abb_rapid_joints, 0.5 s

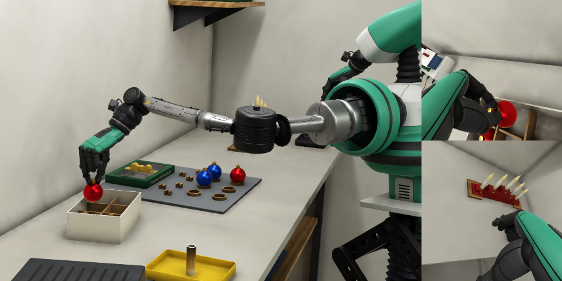R joints -3 124 25 124 95 -55 54, 471 -239 236, 0 0 -100, 100 0 0, 96, tips 15 -12 123, 21 106 124, 4 106 125, -13 107 122, -28 104 102. L joints 77 84 -64 70 49 -80 70, 445 729 128, 0 5 -100, -12 -99 -5, 0, tips 15 -36 125, 16 -57 126, 7 -45 63, -10 -43 56, -22 -42 51. Torso joints 236. Base. Camera -927 1533 609, 74 -64 -23, -65 -76 4
T_ROB_R: MoveAbsJ [-3.1,124.5,25.1,124.2,94.9,-54.9,53.9], vmax, fine, tool0;
T_ROB_R: g_MoveTo 96.0;
T_ROB_R: Set_thumb [15.0,-12.0,123.1];
T_ROB_R: Set_index [21.1,105.6,124.2];
T_ROB_R: Set_middle [4.0,106.3,125.3];
T_ROB_R: Set_ring [-12.5,106.7,121.6];
T_ROB_R: Set_little [-28.1,104.3,102.2];
T_ROB_L: MoveAbsJ [77.0,83.8,-63.9,70.1,48.8,-80.3,70.4], vmax, fine, tool0;
T_ROB_L: g_MoveTo 0.4;
T_ROB_L: Set_thumb [15.5,-35.7,124.7];
T_ROB_L: Set_index [16.5,-57.4,126.0];
T_ROB_L: Set_middle [6.8,-44.8,62.6];
T_ROB_L: Set_ring [-10.3,-43.3,55.8];
T_ROB_L: Set_little [-22.1,-41.6,50.6];
Set_torso [235.5];
Set_base [0.0,0.0,0.0];

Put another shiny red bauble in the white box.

T_ROB_R: MoveAbsJ [-3.1,124.4,25.1,124.2,94.9,-55.0,53.9], vmax, fine, tool0;
T_ROB_R: Set_thumb [14.9,-12.0,123.1];
T_ROB_L: MoveAbsJ [70.9,83.7,-66.6,70.1,50.0,-73.5,75.8], vmax, fine, tool0;
T_ROB_L: g_MoveTo 0.0;
T_ROB_L: Set_thumb [17.7,-50.7,119.7];
T_ROB_L: Set_index [18.8,-43.3,121.1];
T_ROB_L: Set_middle [6.8,-44.8,62.5];
T_ROB_L: Set_ring [-10.7,-42.8,56.3];
T_ROB_L: Set_little [-21.8,-41.6,50.5];
